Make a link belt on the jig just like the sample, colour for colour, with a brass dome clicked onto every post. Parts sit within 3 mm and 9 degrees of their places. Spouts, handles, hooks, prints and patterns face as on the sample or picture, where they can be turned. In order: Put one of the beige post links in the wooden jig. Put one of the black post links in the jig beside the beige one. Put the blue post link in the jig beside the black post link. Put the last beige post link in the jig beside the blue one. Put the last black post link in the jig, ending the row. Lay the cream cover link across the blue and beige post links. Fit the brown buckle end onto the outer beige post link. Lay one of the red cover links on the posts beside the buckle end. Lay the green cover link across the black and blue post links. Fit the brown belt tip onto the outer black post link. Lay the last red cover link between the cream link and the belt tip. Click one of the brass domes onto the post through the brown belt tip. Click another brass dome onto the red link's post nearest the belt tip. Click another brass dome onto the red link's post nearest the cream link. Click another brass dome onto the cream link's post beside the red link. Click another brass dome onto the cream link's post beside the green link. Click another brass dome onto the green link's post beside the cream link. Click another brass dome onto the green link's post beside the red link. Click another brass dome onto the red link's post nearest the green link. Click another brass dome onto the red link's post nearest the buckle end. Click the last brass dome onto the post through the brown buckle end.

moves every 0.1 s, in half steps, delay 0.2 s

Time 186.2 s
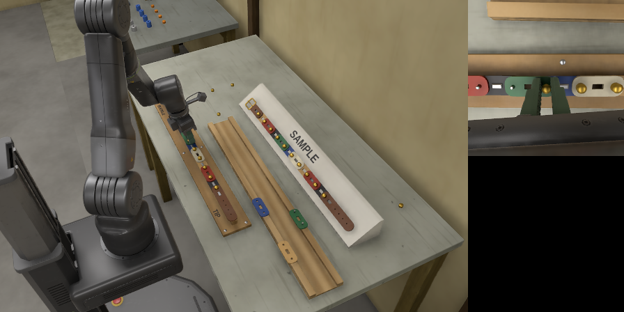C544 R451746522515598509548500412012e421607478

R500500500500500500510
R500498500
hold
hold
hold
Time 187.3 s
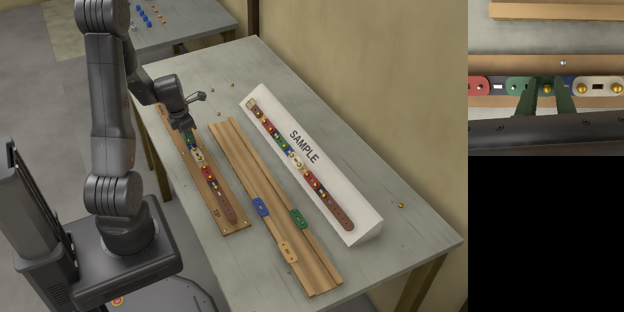C544 R451745522515598508548500412022e421607477

R578476464
R595484455
R602488454
R603488452500500500500
R603488452497500501500
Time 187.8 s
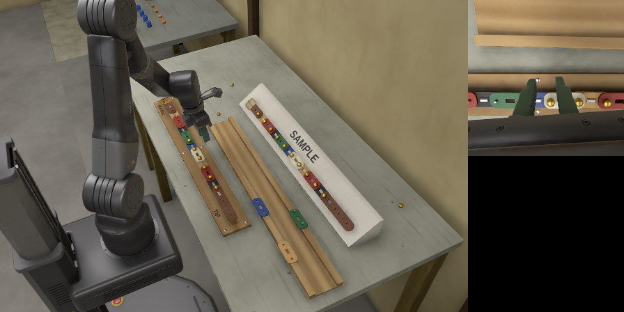C544 R466738515514599508548500412025e428603469

R603488452
R603490452
R603490452500500500500
R603490452
R603488452498500499500
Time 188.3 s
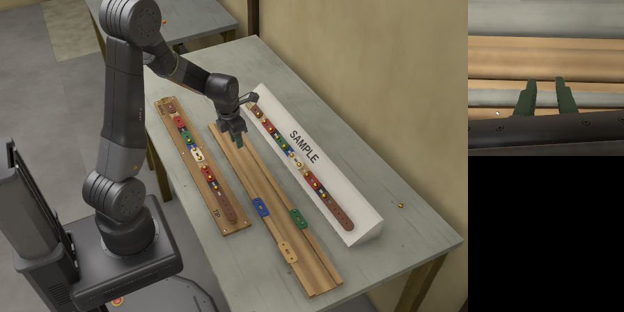C544 R494735503513599508548500413025e441604464

R603488452497500501500
R603488452
R603488452
R600488453498500499500
R600490453
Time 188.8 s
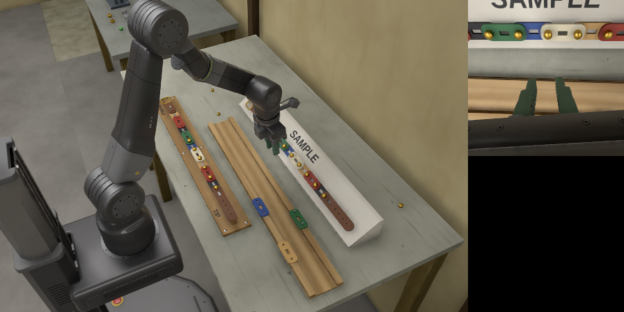C544 R522732491511599507549501413025e455608460

R600490453
R600490453499502502500
R600492453
R600494453
R600498453498500499500
